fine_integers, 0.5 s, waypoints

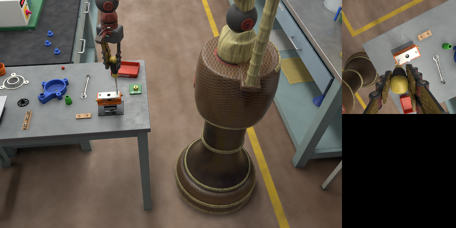R 547 185 1124, 3 1 -100, 98 -21 3, 31. Base. Camera 232 1213 1974, 5 -67 -74, -100 -9 2
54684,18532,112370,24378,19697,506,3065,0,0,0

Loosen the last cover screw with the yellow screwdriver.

54176,18237,111906,8342,30232,245,27,2,-6,0
